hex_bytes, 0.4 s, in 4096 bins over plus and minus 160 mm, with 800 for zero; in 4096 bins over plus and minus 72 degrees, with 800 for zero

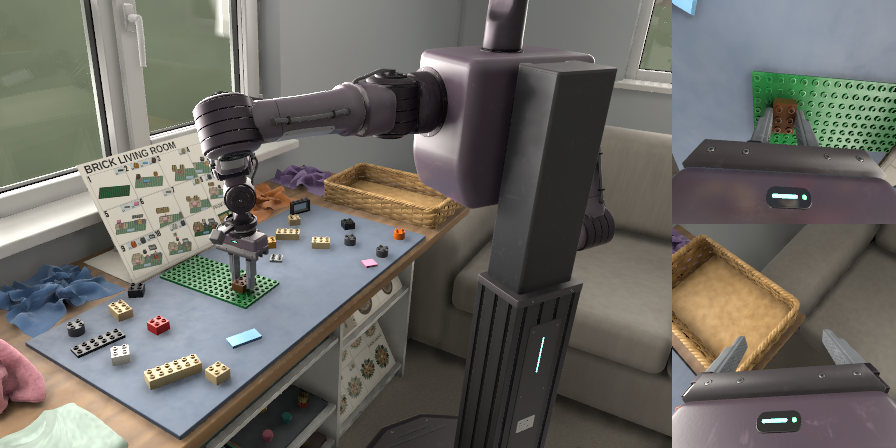R 416 525 1586, -13 74 66, 98 -1 20, 110. L -191 641 1111, 0 100 0, -87 0 50, 31. Base. Camera 683, 1 41 91, 100 -3 0

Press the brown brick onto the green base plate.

8008008008008008000008177F2822800800800FE6800800800
